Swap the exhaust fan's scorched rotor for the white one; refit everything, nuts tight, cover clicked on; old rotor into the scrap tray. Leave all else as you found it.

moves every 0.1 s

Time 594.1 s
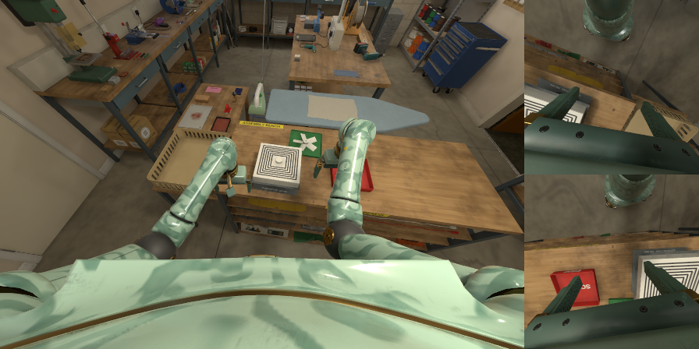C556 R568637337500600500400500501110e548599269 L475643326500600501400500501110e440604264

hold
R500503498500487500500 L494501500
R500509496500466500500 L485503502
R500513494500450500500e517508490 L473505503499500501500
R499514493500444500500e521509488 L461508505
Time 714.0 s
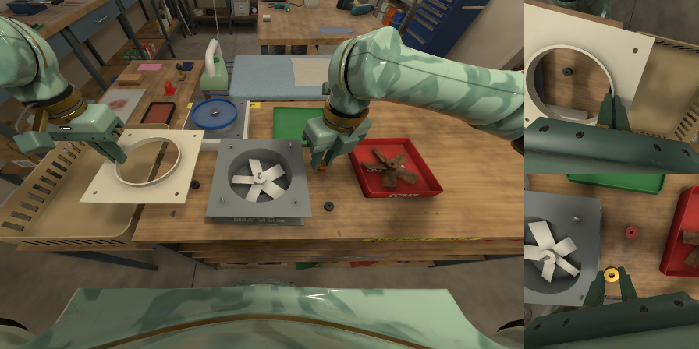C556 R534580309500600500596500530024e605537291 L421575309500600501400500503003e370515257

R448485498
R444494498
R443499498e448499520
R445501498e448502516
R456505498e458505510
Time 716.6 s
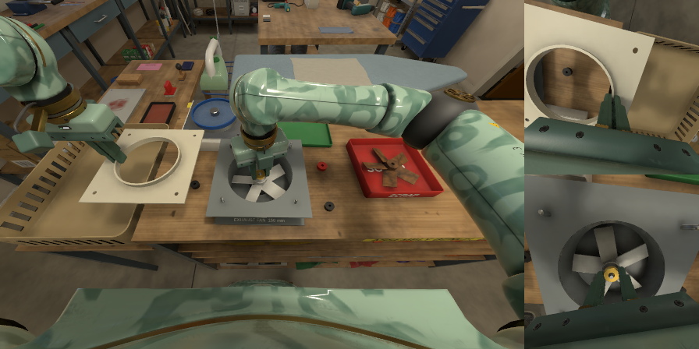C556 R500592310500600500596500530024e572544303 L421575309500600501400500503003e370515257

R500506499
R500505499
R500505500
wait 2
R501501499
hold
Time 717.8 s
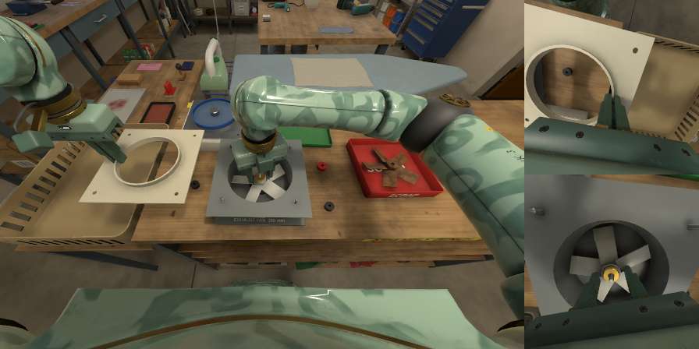C556 R500595310500600500596500530043e572546303 L421575309500600501400500503003e370515257

R500492499
R500483500
R500471500
R503464500500500500503
R518468506e516479499
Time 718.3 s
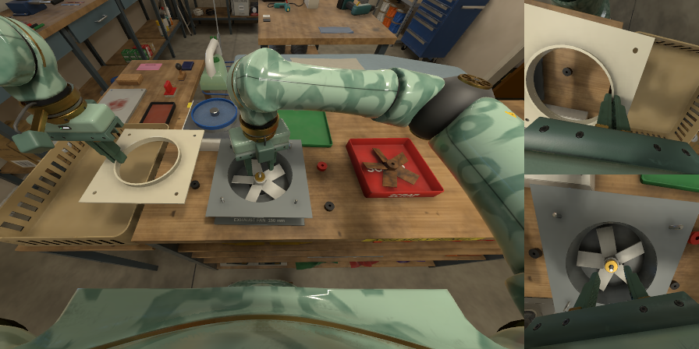C556 R500584310500600500595500530046e572537304 L421575309500600501400500503003e370515257

R535477512e531489495
R547488516
R551495517
R551499518
R550502517
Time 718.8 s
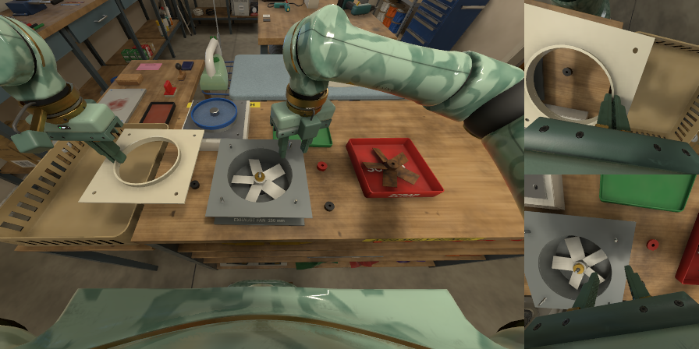C556 R523578317499600500596501530046e592535299 L421575309500600501400500503003e370515257

R550508517
R547516516
R540527514
R531535511
R521533506
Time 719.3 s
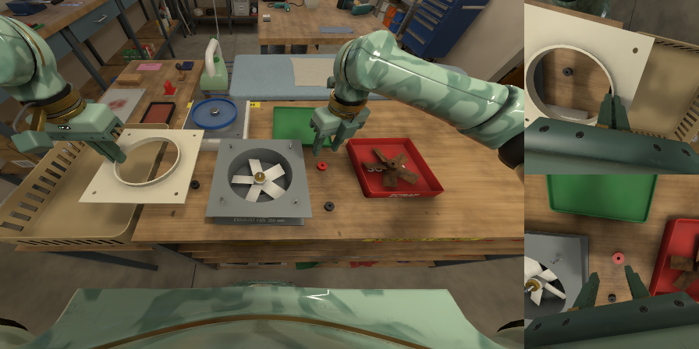C556 R545588325500600500596501529046e607544289 L421575309500600501400500503003e370515257

R512525503
R505514501
hold
hold
hold
hold
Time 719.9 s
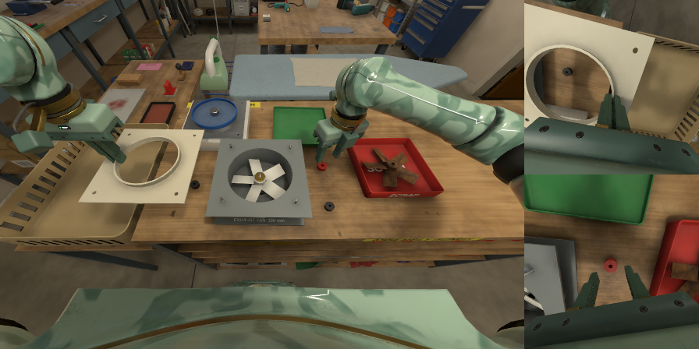C556 R548595326500600500596500529046e608549287 L421575309500600501400500503003e370515257

R499508499e498510498
R498517499
R499521499
R499518499
R500516499
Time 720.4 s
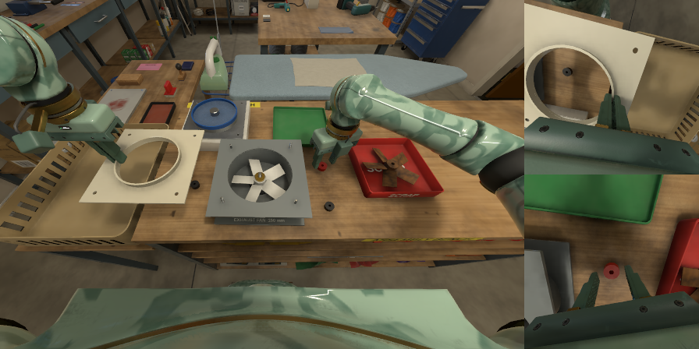C556 R548602326500600500596500529046e607555286 L421575309500600501400500503003e370515257

R500513499
R500508499
hold
hold
hold
R501499500500500500460
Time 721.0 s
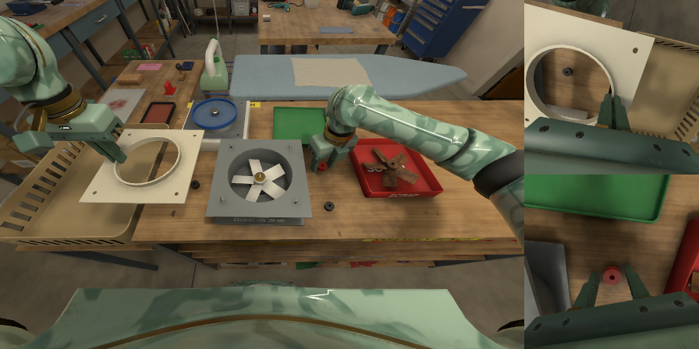C556 R547607326500600500596500529046e607558285 L421575309500600501400500503003e370515257

R501499500500500500460
R500500499500500500460
R500500499
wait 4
R500493500
R499483500500498500500
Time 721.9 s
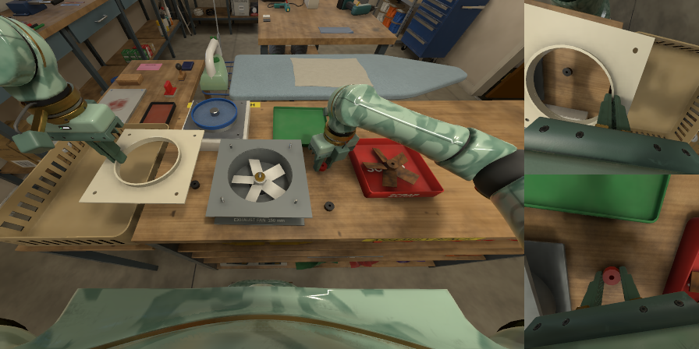C556 R548607326500600500596500530028e607557285 L421575309500600501400500503003e370515257

R494467498500486500500
R488455495500472500500
R481448493500465500500
R475449491500463500500
R465460487499462500500
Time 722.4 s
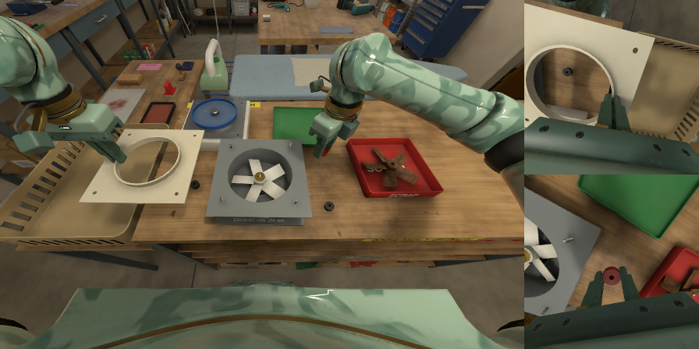C556 R540584324500600501572500569028e603545291 L421575309500600501400500503003e370515257

R456473483499462500500
R449486481500462500500
R446494480500462500500
R445499479500463500500
R447501480500464501500
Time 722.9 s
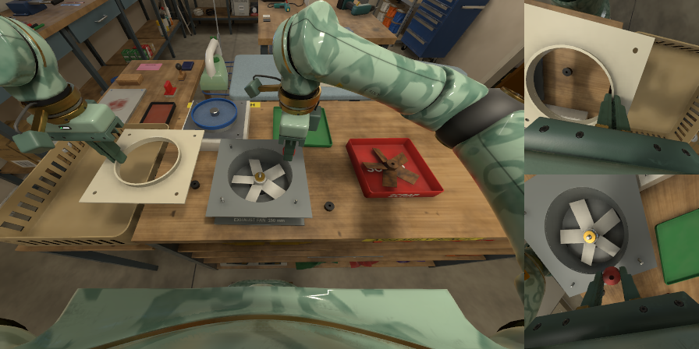C556 R517577315501600500518500598028e582542302 L421575309500600501400500503003e370515257

R457505484500470501500e461509507
R471508489500479501500
R486506494500489501500
R496502498
hold
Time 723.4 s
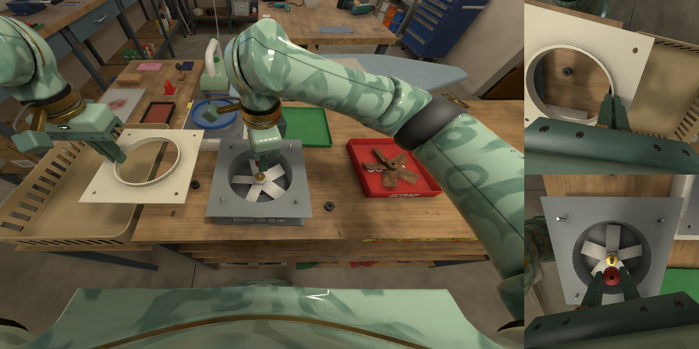C556 R501579309500600500478500598028e570546303 L421575309500600501400500503003e370515257

hold
R499509500
R498518500
R498521499
R499517499
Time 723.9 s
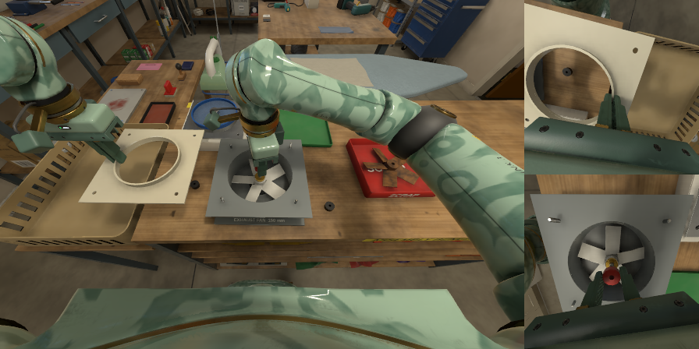C556 R500585310500600500479500598028e569551302 L421575309500600501400500503003e370515257

R499510499
hold
hold
hold
R501500500
R501503500
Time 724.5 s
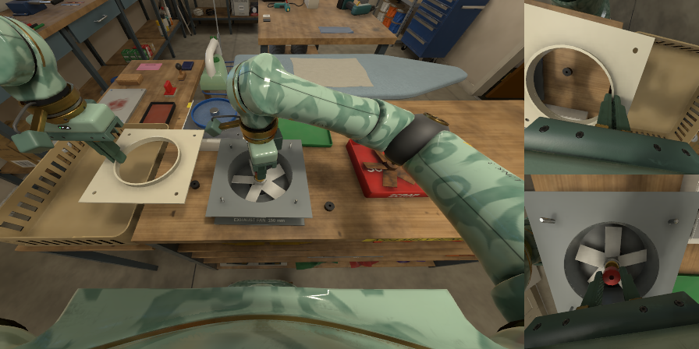C556 R500588310500600500479500598028e569553302 L421575309500600501400500503003e370515257

R500505499
R500506499
R500505499
R500505499
R500505500
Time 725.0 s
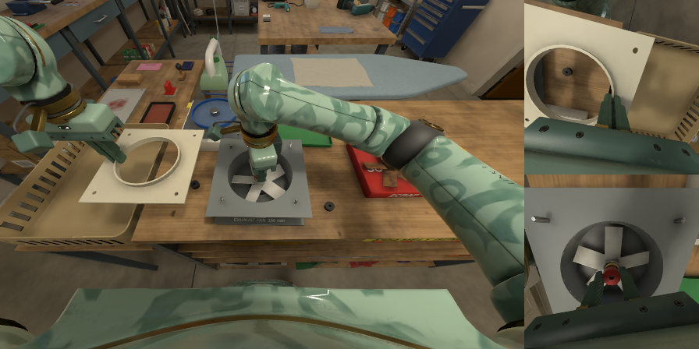C556 R500591309500600500479500598028e569556301 L421575309500600501400500503003e370515257

hold
hold
hold
R500501499500525500500
R500501499500550500500e504485504
R500501500500561500500
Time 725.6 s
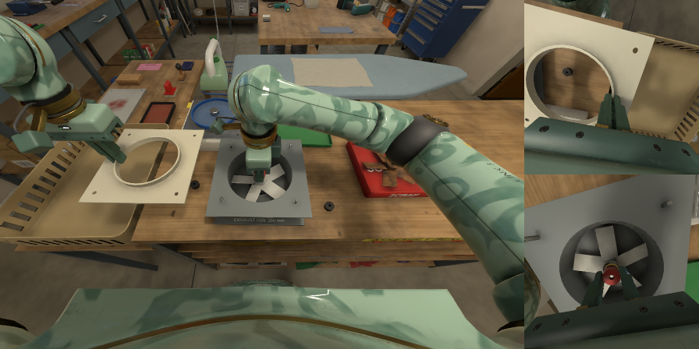C556 R500591310500600500502500600028e570553302 L421575309500600501400500503003e370515257

R500501500500562500500
R501501500500563500500
R501501500500563500500e503481503
R501501500500563499500
R500501500500562499500
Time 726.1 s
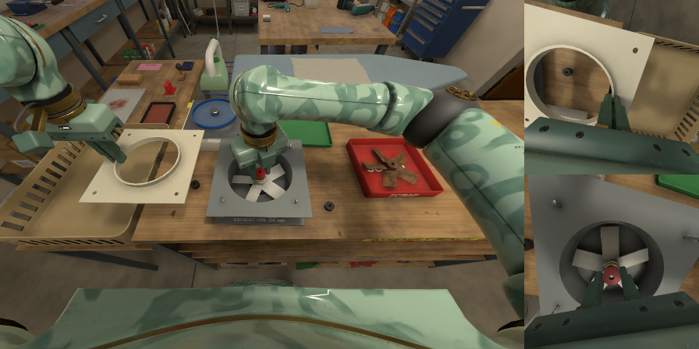C556 R500591310500600500595500532028e572542304 L421575309500600501400500503003e370515257

R500501500501562500500
R500501500501562499500
R501501500500563499500e499481501
R501501500500563500500
R501501500500563499500
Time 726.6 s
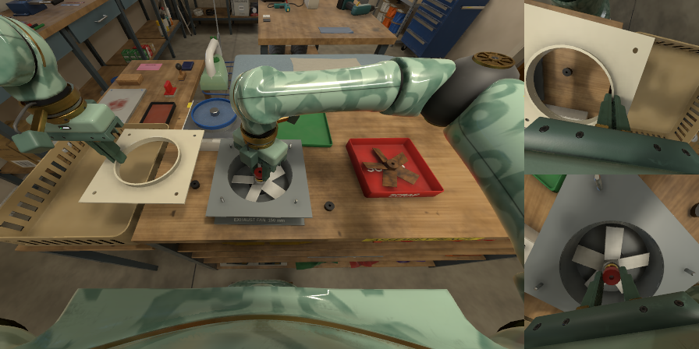C556 R500591310500600500577500437028e572531304 L421575309500600501400500503003e370515257

R500501500500563499500
R500501500500562499500
R500501500500562499500
R501501500500563500500
R501501501500563500500
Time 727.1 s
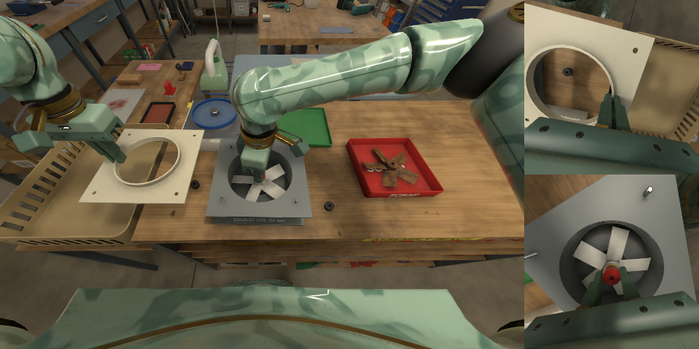C556 R500591309499600500466500406028e570519304 L421575309500600501400500503003e370515257

R501501501500563499500
R501501501500562499500
R501501501500562499500
R501501501501562499500
R501501501501563499500
